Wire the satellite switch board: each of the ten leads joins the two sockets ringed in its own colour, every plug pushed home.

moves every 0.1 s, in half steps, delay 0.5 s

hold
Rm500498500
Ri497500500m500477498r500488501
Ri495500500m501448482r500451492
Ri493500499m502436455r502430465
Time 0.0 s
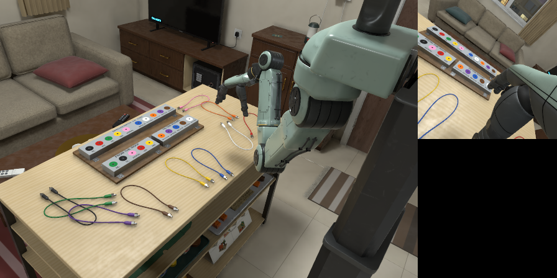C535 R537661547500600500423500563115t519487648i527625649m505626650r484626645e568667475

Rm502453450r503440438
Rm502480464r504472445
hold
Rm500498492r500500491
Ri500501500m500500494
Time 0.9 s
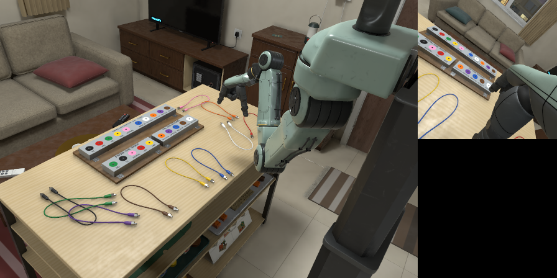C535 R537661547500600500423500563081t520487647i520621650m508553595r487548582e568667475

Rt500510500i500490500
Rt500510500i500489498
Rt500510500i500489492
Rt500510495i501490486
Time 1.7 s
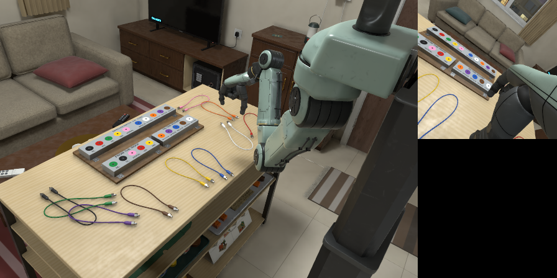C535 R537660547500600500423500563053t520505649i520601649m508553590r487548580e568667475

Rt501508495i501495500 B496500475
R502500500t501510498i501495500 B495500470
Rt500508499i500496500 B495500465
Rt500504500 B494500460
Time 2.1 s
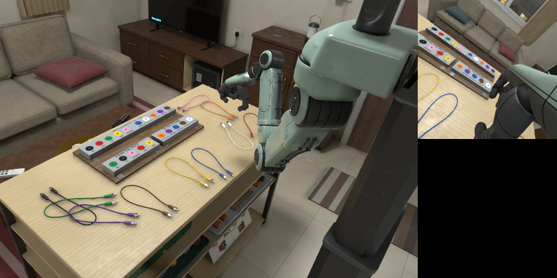C535 R539660547500600500423500564032t521519635i522588631m508553590r487548580e569667475

Ri500498500 B493500455
R502500500t500501500 B492500450
Rt500503500 B491500446
Rt500501499i500498499m500500499 B490500442
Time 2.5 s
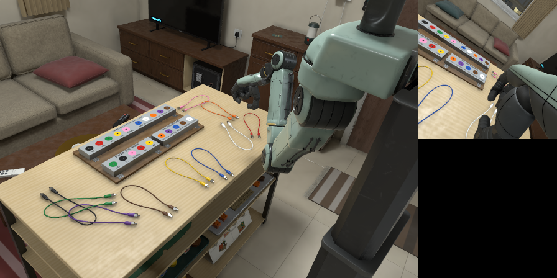C535 R552660550500600500429500570018t522529629i523580631m508553590r487548580e575667475

Rt501505498i501494498m500500497r500500497 B490501439
Rt500500499i500499500m500500501r499500500 B490501436
Rt500501501i500502501m500500501r500500501 B490501435
Rt500499501 B489501434
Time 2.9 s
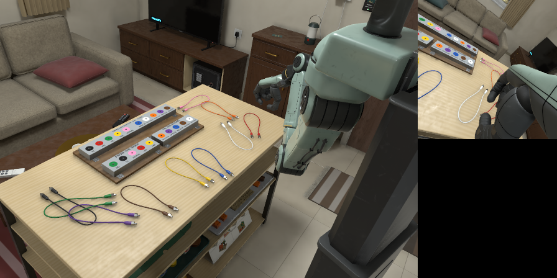C535 R575660551500600500439500580013t522533629i523578631m508553590r487548580e587667474

R500500498 B489501433
B489501432
B489501432
B489501432
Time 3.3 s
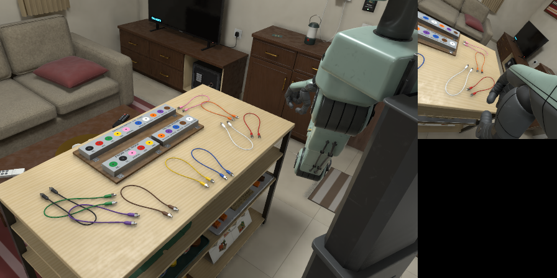C535 R606660548500600500456500590009t522536628i524575630m508552589r486548579e602667470

B489501433
B490501435
B490501437
B491501440
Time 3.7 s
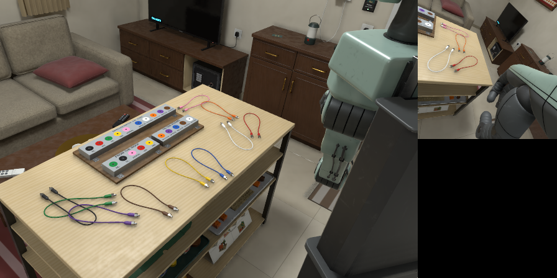C535 R639660537500600500475500597011t522535629i524577631m508552589r487548580e619667462

B491501443
B491501447
B492501451
B493501456
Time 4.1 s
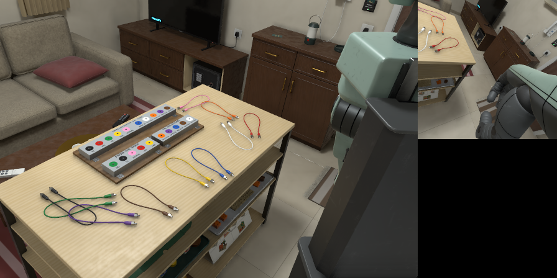C535 R667660521500600500496500600011t522535629i524577631m508552589r487548580e633667451

B494501460
R498500502 B495501466
B496501471
B496501476
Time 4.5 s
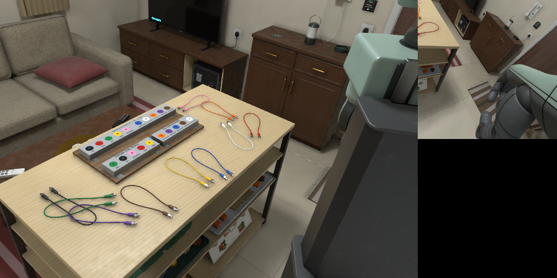C535 R689660502500600500513500599011t522535629i524577631m508552589r487548580e643667440

R500500502 B497500482
R498500502 B498500489
B499500494
B503500497
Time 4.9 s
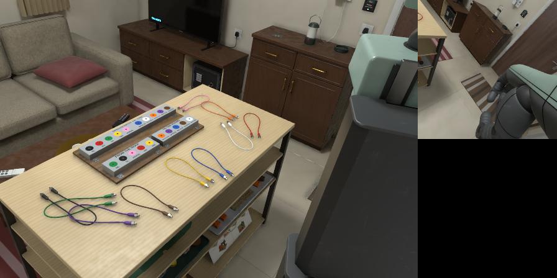C535 R701660488500600500524500597011t522535629i524577631m508552589r487548580e649667431

B511500497
R502500502 B521500494
B530500489
B538500485
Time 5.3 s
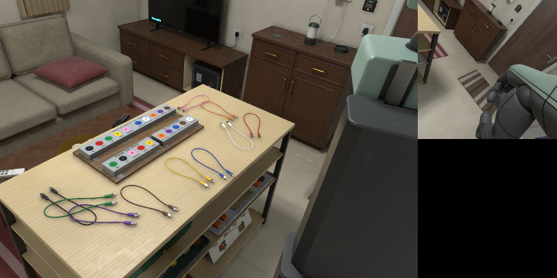C535 R705660482500600500529500596011t522535629i524577631m508552589r487548580e651667427

B545499483
B551499482
B555499482
B559499482
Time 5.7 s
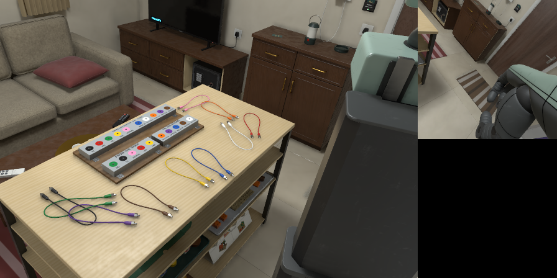C535 R708660487500600500530500596011t522535629i524577631m508552589r487548580e652667431

B560499481
B559499481
B557499482
B553499484
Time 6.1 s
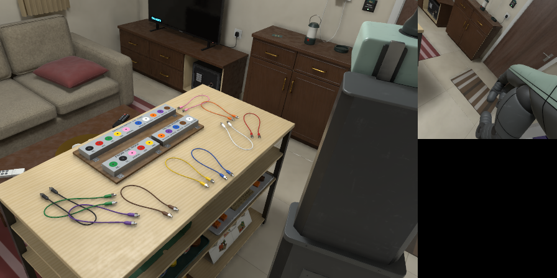C535 R719660502500600500534500594011t522535629i524577631m508552589r487548580e660667446

B548499486
B541499488
B534499490
B525499493
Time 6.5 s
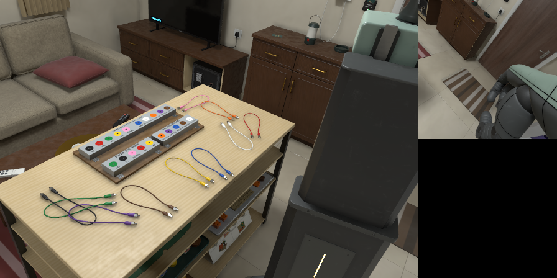C535 R734660520500600500539500592011t522535629i524578631m508552589r487548580e672667468

B516499496
hold
B501499504
B500499510
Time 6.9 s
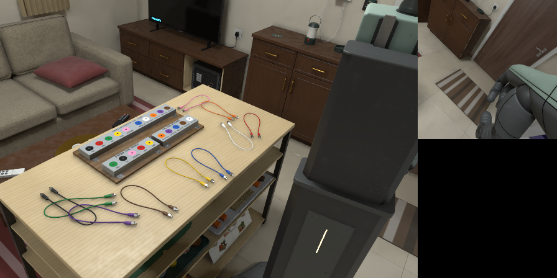C535 R746660534500600500543500590011t522535629i524578631m508552589r487548580e682667485

B500499515
B501499520
R500500504 B502499525
R498500502 B502499530
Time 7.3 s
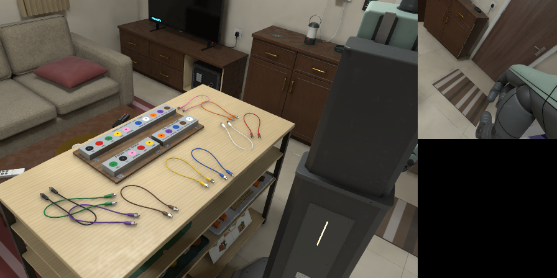C535 R749660537500600500544500590011t522535629i524578631m508552589r487548580e686667490

B502500535
B502500539
B503500544
B503500548
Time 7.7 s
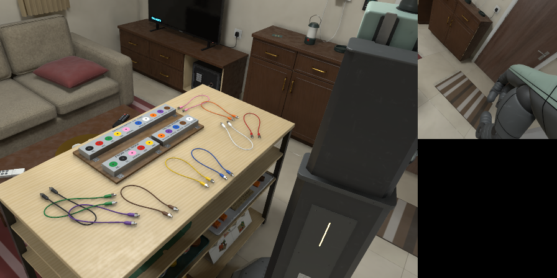C535 R745660543500600500540500592011t522535629i524578631m508552589r487548580e685667493

R498500502 B503500552
B504500555
B504500558
B504500561
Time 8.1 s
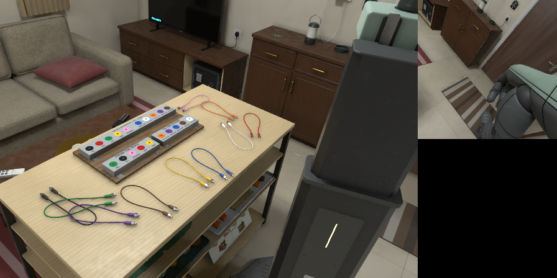C535 R735660557500600500529500596011t522535629i524578631m508552589r487548580e681667500

B504500563
B504500565
B504500568
B505500569
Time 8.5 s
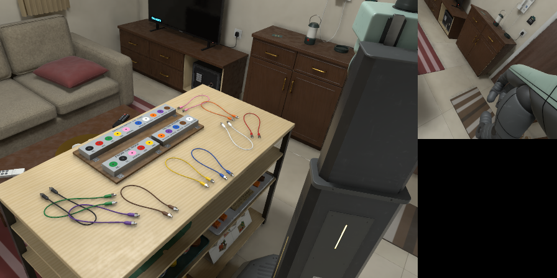C535 R717660575500600500513500599011t522535629i524578631m508552589r487548580e674667510

B505500569
B504500569
B504500570
B505500569
